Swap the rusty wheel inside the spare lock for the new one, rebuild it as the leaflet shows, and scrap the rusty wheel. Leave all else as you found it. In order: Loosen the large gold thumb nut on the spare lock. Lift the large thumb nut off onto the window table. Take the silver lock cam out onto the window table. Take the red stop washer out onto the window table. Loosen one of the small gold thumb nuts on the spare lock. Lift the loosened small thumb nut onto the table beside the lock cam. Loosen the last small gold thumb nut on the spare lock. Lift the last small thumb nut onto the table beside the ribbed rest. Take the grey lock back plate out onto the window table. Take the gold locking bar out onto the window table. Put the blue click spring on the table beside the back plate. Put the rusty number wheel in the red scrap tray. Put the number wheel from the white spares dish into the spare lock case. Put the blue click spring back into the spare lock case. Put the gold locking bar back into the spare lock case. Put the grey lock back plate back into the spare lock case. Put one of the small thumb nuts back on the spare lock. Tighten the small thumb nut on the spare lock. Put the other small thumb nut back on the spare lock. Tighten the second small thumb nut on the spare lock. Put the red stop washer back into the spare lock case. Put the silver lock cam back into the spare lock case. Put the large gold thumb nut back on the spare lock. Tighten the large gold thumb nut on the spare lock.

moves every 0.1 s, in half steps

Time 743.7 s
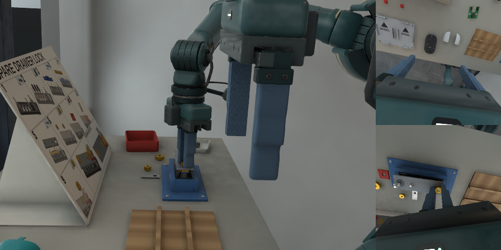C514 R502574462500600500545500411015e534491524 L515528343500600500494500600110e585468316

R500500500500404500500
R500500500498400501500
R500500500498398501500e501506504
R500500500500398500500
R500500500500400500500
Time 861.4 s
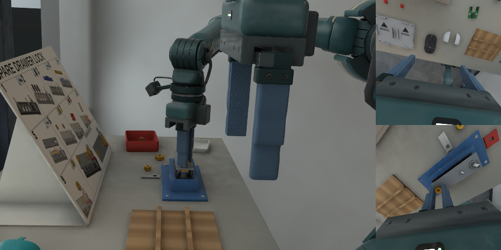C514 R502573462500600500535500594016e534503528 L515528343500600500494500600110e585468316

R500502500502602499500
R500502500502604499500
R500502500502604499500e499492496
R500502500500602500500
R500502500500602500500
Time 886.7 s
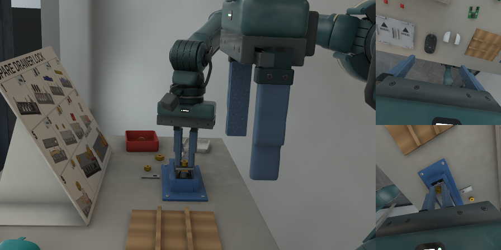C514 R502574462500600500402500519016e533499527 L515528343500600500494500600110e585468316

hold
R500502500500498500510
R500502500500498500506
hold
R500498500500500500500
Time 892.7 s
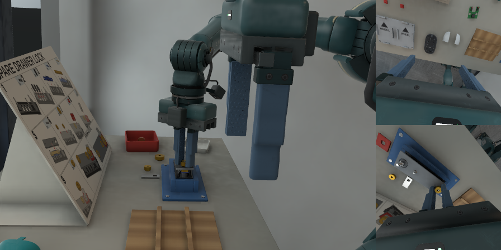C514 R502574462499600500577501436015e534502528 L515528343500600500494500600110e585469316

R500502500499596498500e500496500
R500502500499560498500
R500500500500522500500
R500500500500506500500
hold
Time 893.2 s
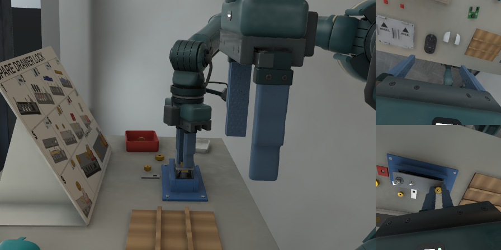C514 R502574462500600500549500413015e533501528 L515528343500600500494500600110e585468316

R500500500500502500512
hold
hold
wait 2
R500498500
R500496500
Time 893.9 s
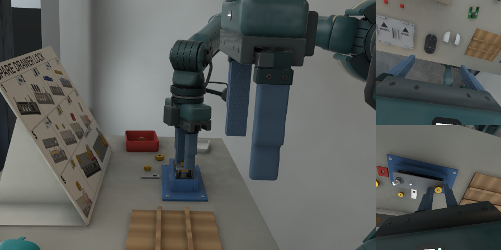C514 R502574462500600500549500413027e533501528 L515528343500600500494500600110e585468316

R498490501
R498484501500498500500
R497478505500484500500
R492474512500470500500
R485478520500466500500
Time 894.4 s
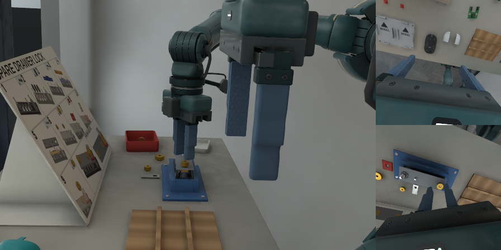C514 R501569464500600500558500419027e534499529 L515528343500600500494500600110e585468316

R479484525500464500500
R477490529500464500500
R479494531500464500500
R479498531500464500500
R476500530500464500500
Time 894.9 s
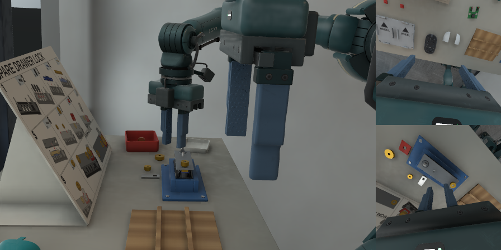C514 R495567471500600500582500443027e537500533 L515528343500600500494500600110e585468316

R476500530500464500500
R477502532500464500500
R477502532500464500500
R479504531500464500500e505496506
R477506529500464500500e505498506
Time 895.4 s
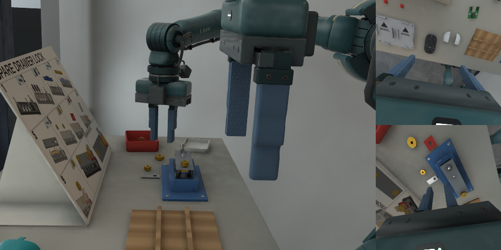C514 R489567480500600500597500474027e538501535 L515528343500600500494500600110e585468316

R477510529498464501500
R479516528498464501500
R480520527501464502500
R484526521501464502500
R487530519500464500500
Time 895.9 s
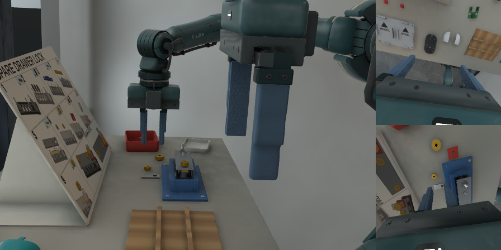C514 R484571487500600500600500505027e538504536 L515528343500600500494500600110e585468316

R487532516500464500500
R490534510500464500500
R495536507500464500500
R497534505500464500500
R497528503500464503500
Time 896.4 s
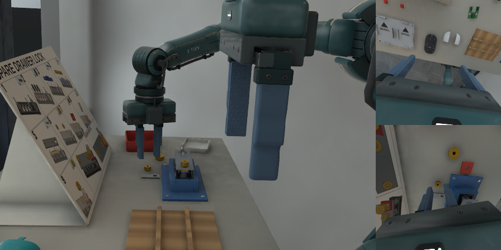C514 R481581490501600500591499542027e538509535 L515528343500600500494500600110e585468316

R500520500498466501500
R500510500500480500500
hold
hold
hold
R502508499
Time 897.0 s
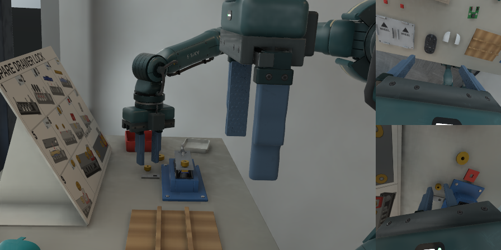C514 R481584490500600500583500556027e538510535 L515528343500600500494500600110e585468316

R502514499
R500516500
R498514501
R500510500
hold
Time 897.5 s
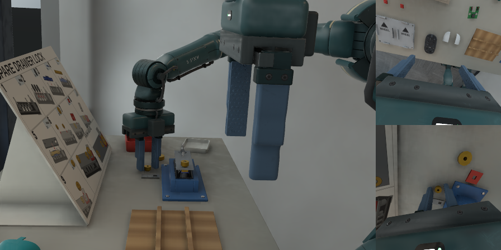C514 R481587490500600500583500555027e537512535 L515528343500600500494500600110e585468316

hold
hold
R500500500500500500494
hold
R500500500500500500494
R500500500500500500494
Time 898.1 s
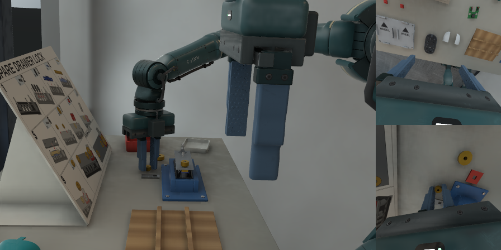C514 R481588490500600500583500555018e537512535 L515528343500600500494500600110e585468316

R500500500500500500494
hold
R500500500500500500494
hold
R500494500500492500500
R500488500500476500500
R500478500500466500500
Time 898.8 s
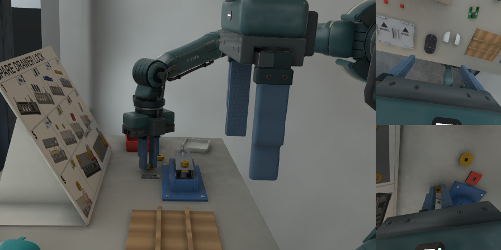C514 R481586490500600500578500562015e537511535 L515528343500600500494500600110e585468316

R500468500500464500500
R500460500500464500500
R501460502500464500500e503476503
R502460499500464500500
R506462498500464500500
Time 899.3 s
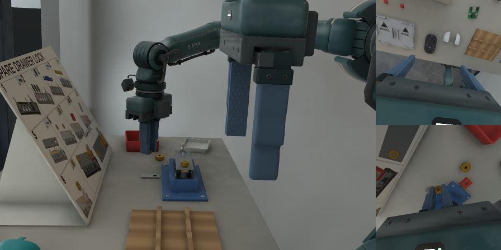C514 R481576490500600500552500585015e538506536 L515528343500600500494500600110e585468316

R511464494500464500500
R514466491500464500500
R520468489500464500500
R526474484499464498500
R530480483499464498500
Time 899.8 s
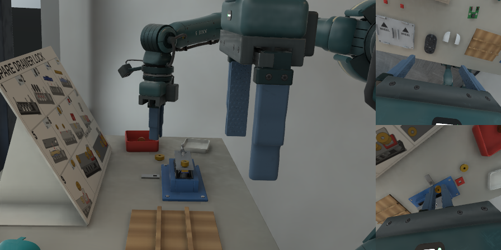C514 R486567487500600500520500598015e540503538 L515528343500600500494500600110e585468316

R532488482500464500500
R533492480500462500500
R533494480500464500500
R533496480500464500500
R535498479500464500500
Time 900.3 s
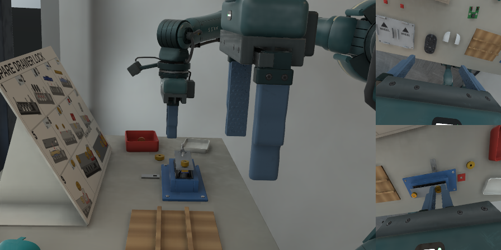C514 R495565482500600500485500599015e542502540 L515528343500600500494500600110e585468316

R533502480500464500500e503496503
R526506484500464500500e501498502
R517510489499464498500e500500500
R509512495499464498500
R502508499500472500500
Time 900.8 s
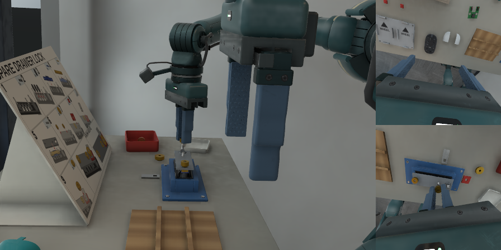C514 R501567478500600500452501588015e542502540 L515528343500600500494500600110e585468316

hold
hold
R500500500500500500500
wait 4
R500504500500500500490
R500512500501500502500
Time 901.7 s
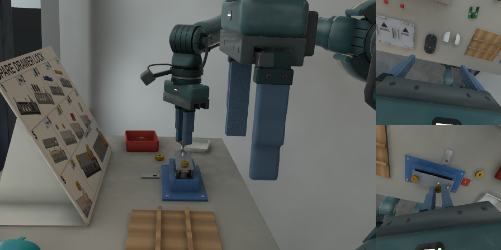C514 R501568478500600500447500585015e542502540 L515528343500600500494500600110e585468316

R502518499
R502520499
R500516500
R500512500
R500512500
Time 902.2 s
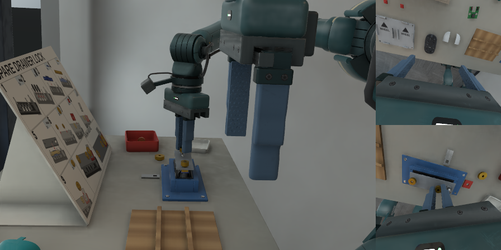C514 R501572478499600500447499585015e541504540 L515528343500600500494500600110e585468316

R500510500500508500500
R500506500500544500500
R500502500500584500500
R500502500500602500500e500498500
R500502500500606500500
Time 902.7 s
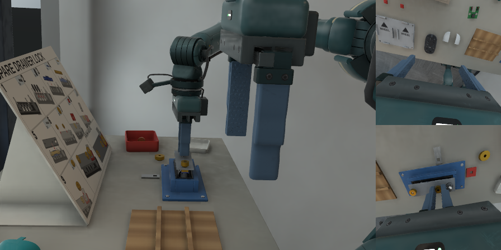C514 R501573478499600500497500600015e541505540 L515528343500600500494500600110e585468316

R500502500500606500500
R500502500500606500500
R500502500500606500500e500498500
R500502500500606500500
R500502500499606498500
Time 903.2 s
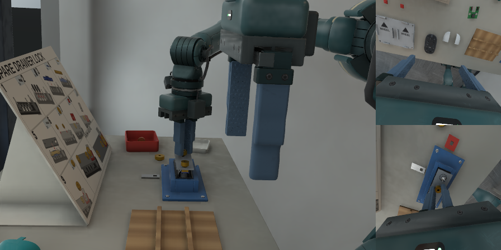C514 R501573478499600500583500556015e541505540 L515528343500600500494500600110e585468316

R500502500499606498500e500498500
R500502500500604500500
R500502500502604499500
R500502500502606499500e499498498
R500502500500606500500
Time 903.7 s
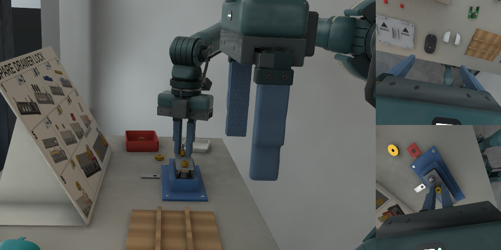C514 R501573478500600500592501461015e541504539 L515528343500600500494500600110e585468316

R500502500500606500500
R498502501500606500500e500498500
R498502501500606500500
R498502501500606500500
R500502500500606500500e500498500
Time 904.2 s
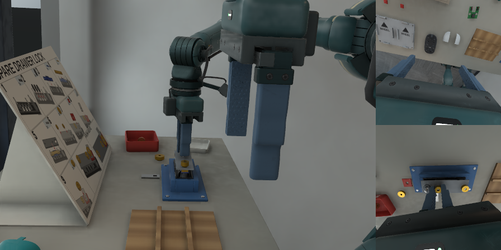C514 R501573478499600500517500401015e541504540 L515528343500600500494500600110e585468316

R500502500500604500500
R500502500500606500500
R500502500500606500500e501498502
R500502500500606500500
R500502500500606500500
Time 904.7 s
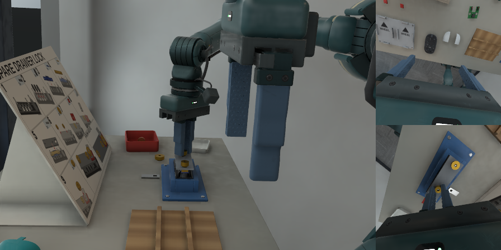C514 R501573478499600501427500432015e541504539 L515528343500600500494500600110e585468316

R500502500500606500500e501496502
R500502500500604500500
R500502500500606500500
R500502500500598500500e501498502
R500502500500562500500
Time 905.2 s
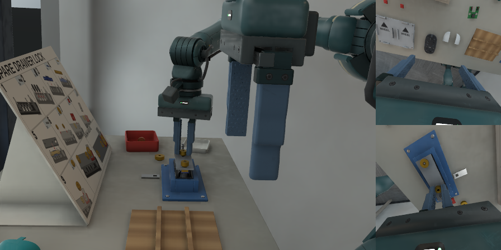C514 R501573478499600500403499523015e541503539 L515528343500600500494500600110e585468316

hold
hold
hold
R500502500500500500510
R500502500500500500507
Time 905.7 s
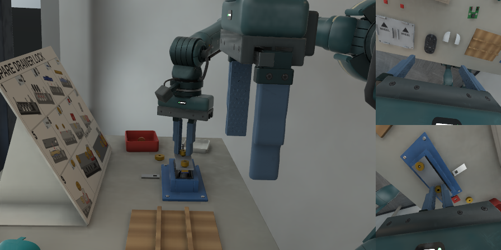C514 R501574478500600501405499532020e541503539 L515528343500600500494500600110e585468316

hold
hold
R500500500500474500500
R500500500500432500500
R500500500500402500500
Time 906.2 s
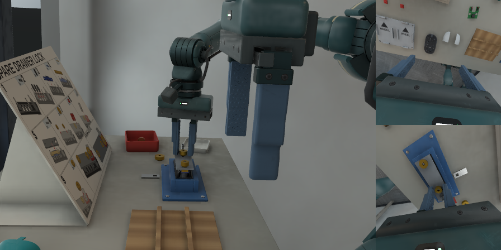C514 R501574478500600501400499509022e541503539 L515528343500600500494500600110e585468316

R500500500500392500500e501498502
R500500500500392500500
R499498498500392500500
R499500498500392500500
R500500500500392500500e501498502
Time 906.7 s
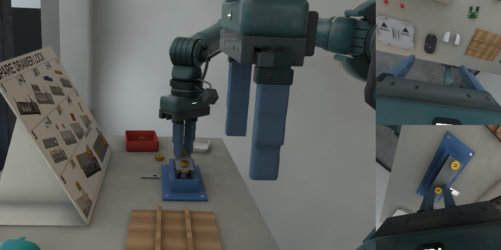C514 R501574478499600501440500420022e541504539 L515528343500600500494500600110e585468316

R500500500500390500500
R500500500500390500500
R500500500500392500500
R500500500499392498500e501496502
R500500500499392498500
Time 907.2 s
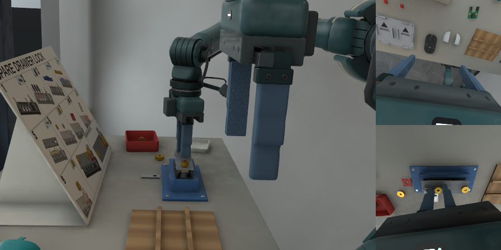C514 R501574478500600500538500408022e541504539 L515528343500600500494500600110e585468316

R500500500498392501500
R500500500498390501500
R500500500500390500500
R500500500500390500500e500498500
R500500500500392500500
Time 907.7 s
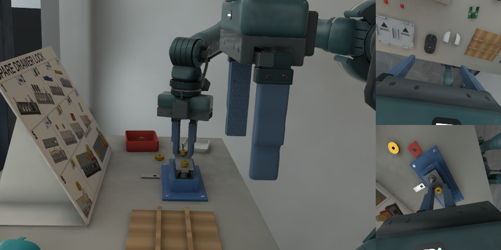C514 R501574478500600500599500485022e541504540 L515528343500600500494500600110e585468316

R500500500500392500500
R500500500500392500500
R500500500500392500500e500496500
R500500500500390500500
R500500500500390500500
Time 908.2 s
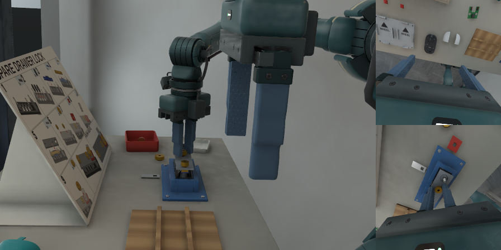C514 R501574478500600500572500570022e541504539 L515528343500600500494500600110e585468316

R500502500500392500500
R500500500500392500500e501498502
R500500500500392500500
R500498500500392500500
R500500500500390500500
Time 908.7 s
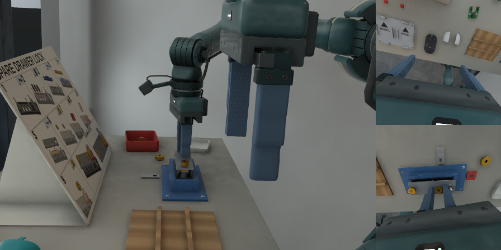C514 R501574478500600501467499594022e541505540 L515528343500600500494500600110e585468316

R500500500500416500500
R500500500500460500500e501494502
hold
hold
R500502500500500500500
hold
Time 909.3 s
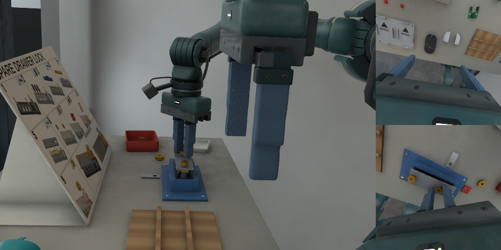C514 R501574478499600500434499575022e541505540 L515528343500600500494500600110e585468316

hold
R500500500500500500478
hold
hold
hold
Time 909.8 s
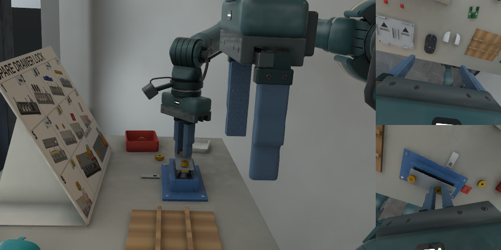C514 R501574478499600500434499575015e541505540 L515528343500600500494500600110e585468316

R500500500500524500500
R500500500500568500500
R500500500500598500500
R500500500500608500500
R500500500500608500500e501494502
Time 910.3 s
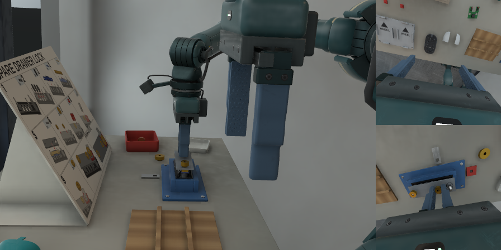C514 R501574478499600501492499600015e541505540 L515528343500600500494500600110e585468316

R500500500500610500500
R500500500500610500500
R500500500500608500500
R500500500500608500500e501496502
R500500500500608500500
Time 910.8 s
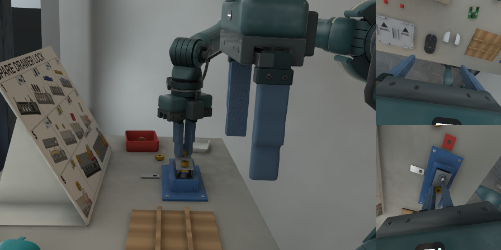C514 R501574478499600500587500550015e541505540 L515528343500600500494500600110e585468316

R500500500500608500500
R500500500500608500500
R500500500500610500500e501496502
R500500500500610500500
R500500500500608500500
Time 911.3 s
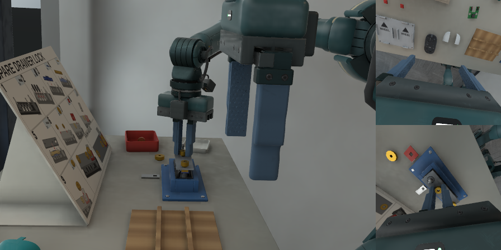C514 R501574478499600500592501461015e541504540 L515528343500600500494500600110e585468316

R500500500500608500500
R500500500500608500500e500496500
R500500500500608500500
R500500500500610500500
R500500500500610500500e500498500
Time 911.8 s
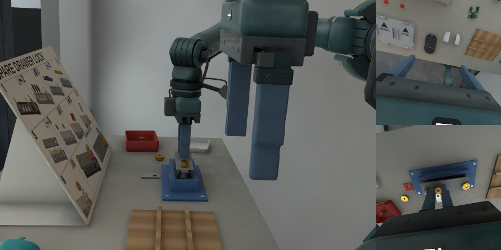C514 R501574478499600500514500401015e541504540 L515528343500600500494500600110e585468316

R500500500500608500500
R500500500500608500500
R500500500500608500500e500496500
R500500500500608500500
R500500500500608500500
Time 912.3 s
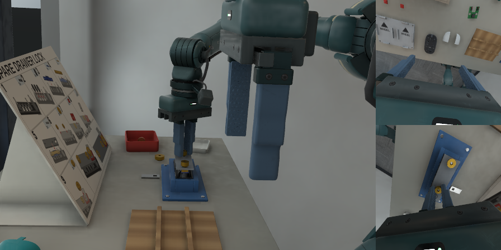C514 R501574478499600500417500444015e541504539 L515528343500600500494500600110e585468316

R500500500500608500500e500498500
R500500500500610500500
R500500500500610500500
R500500500499584498500e499492496
R500500500499540498500
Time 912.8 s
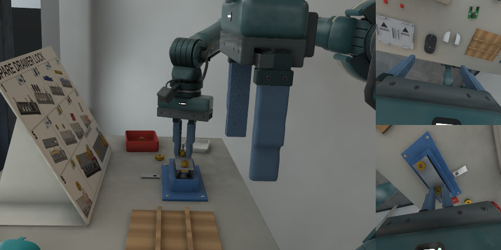C514 R501574478500600500404500529015e541503539 L515528343500600500494500600110e585468316

R500500500500510500500
hold
hold
R500500500500500500510
R500500500500500500507
